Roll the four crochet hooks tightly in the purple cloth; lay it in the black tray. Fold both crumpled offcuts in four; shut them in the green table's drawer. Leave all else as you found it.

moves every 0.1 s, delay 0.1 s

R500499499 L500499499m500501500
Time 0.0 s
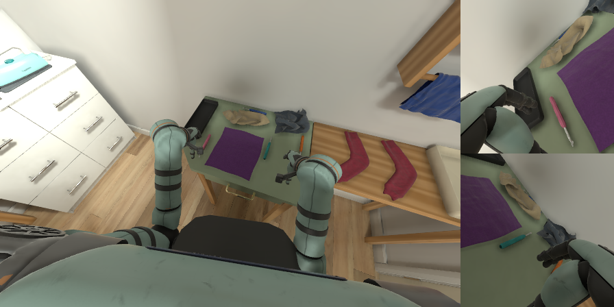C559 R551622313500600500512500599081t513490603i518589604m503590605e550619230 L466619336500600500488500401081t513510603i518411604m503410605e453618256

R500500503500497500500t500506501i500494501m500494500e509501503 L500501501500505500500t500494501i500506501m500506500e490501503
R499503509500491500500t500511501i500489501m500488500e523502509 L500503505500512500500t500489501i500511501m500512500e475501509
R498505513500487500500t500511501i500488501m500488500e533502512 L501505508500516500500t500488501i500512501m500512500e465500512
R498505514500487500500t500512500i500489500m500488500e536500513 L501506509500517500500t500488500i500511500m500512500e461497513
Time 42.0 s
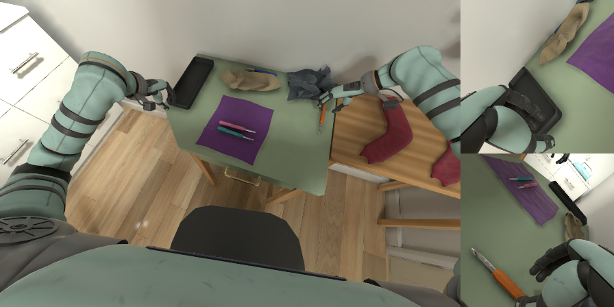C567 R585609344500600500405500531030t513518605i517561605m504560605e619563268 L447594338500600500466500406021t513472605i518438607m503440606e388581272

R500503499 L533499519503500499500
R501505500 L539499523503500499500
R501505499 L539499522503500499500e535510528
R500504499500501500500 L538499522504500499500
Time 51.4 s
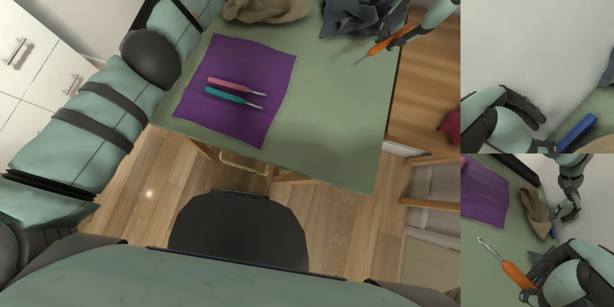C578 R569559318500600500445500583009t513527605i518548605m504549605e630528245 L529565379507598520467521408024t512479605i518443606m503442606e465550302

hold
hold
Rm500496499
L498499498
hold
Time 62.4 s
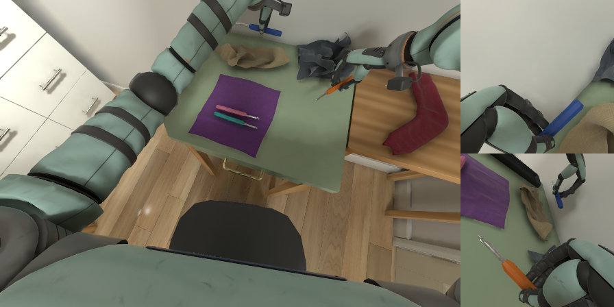C571 R571585332500600500445500583009t513527605i518548605m504549605e629544254 L522577379505599513465514407009t513473604i517452605m504451605e458562306

R499498498e493491498 L499498499e503476488
Re493492498 Le504478490
R499498499e493494499 L499498498e505480491
Rt500509498i499495499m500496498e494495500 Le505483493
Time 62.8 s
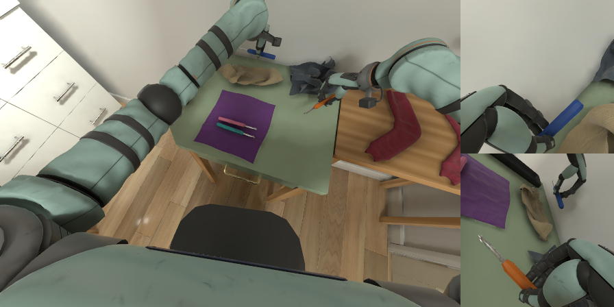C568 R572597338500600500445500584009t513527605i518548605m504549605e627552259 L523589386505599513465514407009t513473604i517452605m504451605e460564308

Re495496500 L499497499e504486495
R499497499e496498501 Le504490496
Re497499501
hold
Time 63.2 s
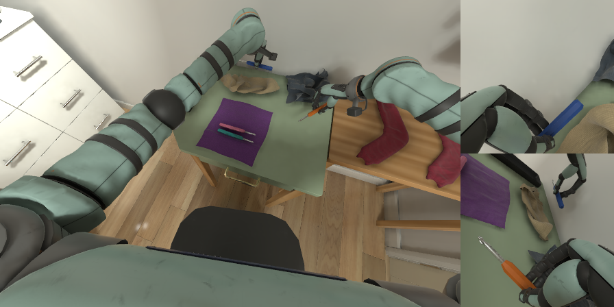C566 R573603341500600500445500584009t513527605i518548606m503548605e626556261 L523595389505599513465514407009t513473604i517452605m504451605e461565309

L498497498
hold
hold
hold
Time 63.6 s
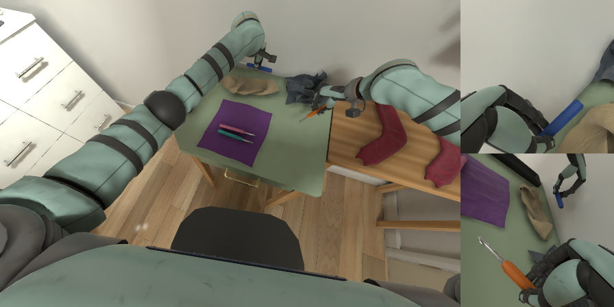C566 R573604342500600500445500584009t513527605i518548606m503548605e626556261 L523596389505599513465514407009t513473604i517452605m504451605e462565308

R489497497500505500500 L481497493
R480498494500510500500 L464497488
R475498493500511499500 L456497487
R476498494500511499500 L456497487
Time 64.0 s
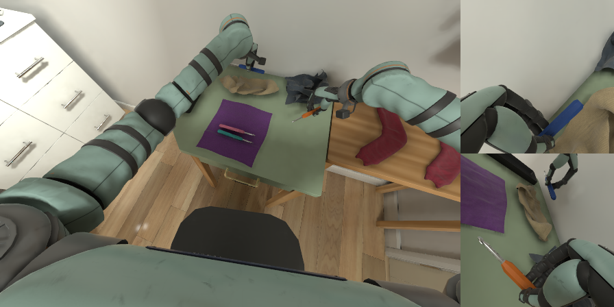C566 R567604340500600500453500589009t513527605i518548606m503548605e625557262 L514596386505599513465514407009t513473604i517452605m504451605e453571308

R477498494500511500500 L458497486500501500500
R477498493500511500500 L459497486
R478498493501511500500 L458498487
R477499494501511500500 L458498487
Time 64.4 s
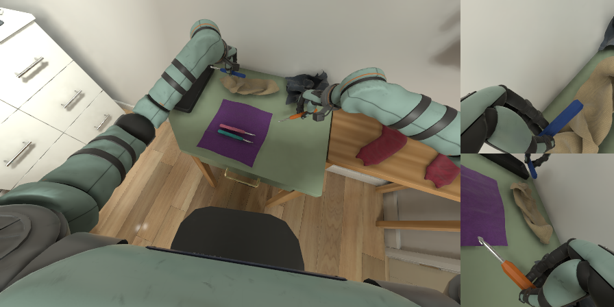C566 R558604338500600500469500595009t513527605i518548606m503548605e622559266 L496595380505599514464515408009t513473604i517452605m504451605e437579304

R477498494500512500500 L461498485e466506489
R477498494500512500500 L464500483
R477498494500511500500 L466501482
R477499494500511500500 L466500482
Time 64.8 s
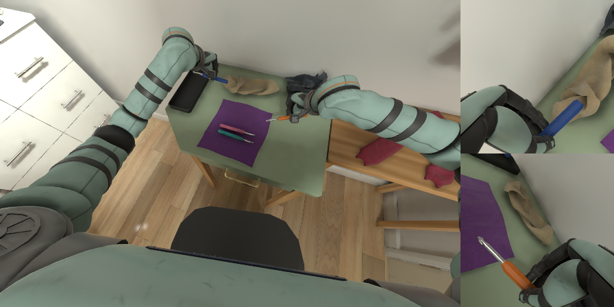C566 R548604336500600500486500599009t513527605i518548606m503548605e616562272 L480596374505599514464515408009t513473604i517452605m504451605e422583298

R474502494500510500500 L466500482
R469503495500509500500 L467500482
R468504496500509500500 L467501482
R468505496500509500500 L467501482
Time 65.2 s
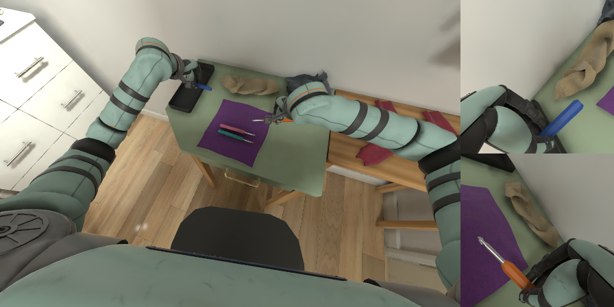C566 R536605333500600500501500600009t513527605i518548606m503548605e607566280 L466597366505599514464515408009t513473604i517452605m504451605e409585290

R468505496500509500500 L467500482
R468505496501508500500 L469500483500500501500
R469505496500508500500 L482499490
R469504496500509500500 L495499496
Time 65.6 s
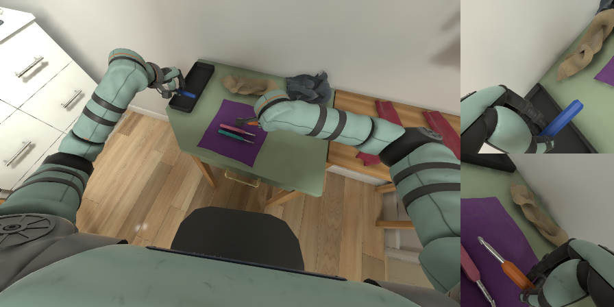C566 R522609332501600500514500599009t513527605i518548606m503548605e593571288 L452598359505599514464515408009t513473604i517452605m504451605e398585280

R469505496500509500500
R469505496501508500500
R469505495501508500500
R471504496500508501500
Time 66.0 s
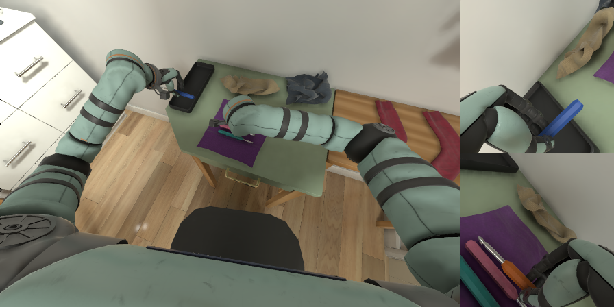C566 R508611331501600500527500596009t513527605i518548606m503548605e577574292 L452598359505599513464514408009t513473604i517452605m504451605e397585279

R483501497500505501500
R495499498t499509497
hold
hold
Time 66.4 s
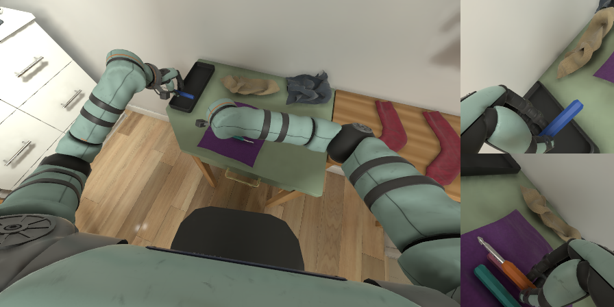C566 R502613330500600500534500594009t512527605i518548606m503548605e567575293 L452598359505599513464514408009t513473604i517452605m504451605e397585279

hold
hold
R501498499
R502498499 L501497499
hold
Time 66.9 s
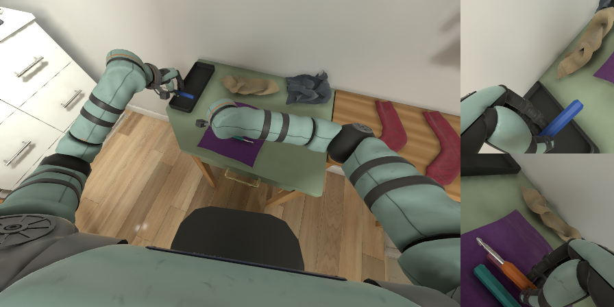C566 R502613330500600500533500594009t512527605i518548606m503548605e567575293 L452598359505599513464514408009t513473604i517452605m504451605e397585279

hold
L501498499
hold
R501499499 L501499499
R501500499e500495499 Le504500499
Re499492497 L501499499e505497497
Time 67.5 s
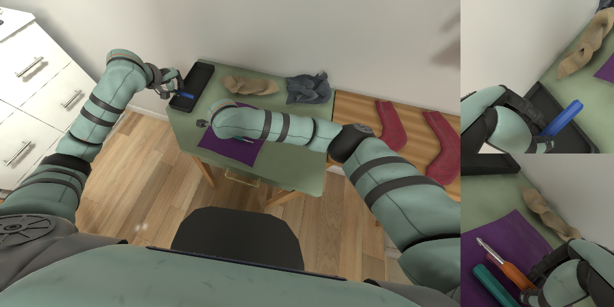C566 R502613330500600500533500594009t512527605i518548606m503548605e568575293 L452598359505599513464514408009t513473604i517452605m504451605e397585280

Re499490494 L501499499e505494495
R501499498e498489493 Le505492494
Re498486492 Le506490493
Re497484491 Le507489492
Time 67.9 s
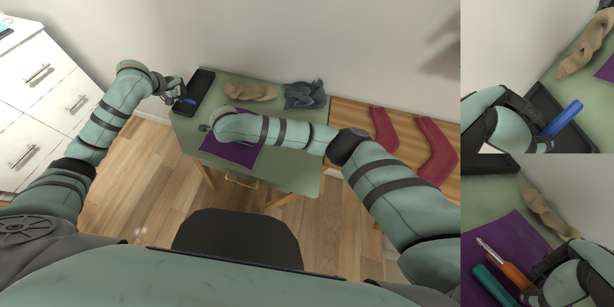C564 R503619333500600500533500594009t512527605i518548606m503548605e568577294 L453604363505599513464514408009t513473604i517452605m504451605e399588281

Re496482490 Le507487491
Rt501509498e496481490 Le508486491
Re495481490 Le507485492
Re494482491 Le507484493
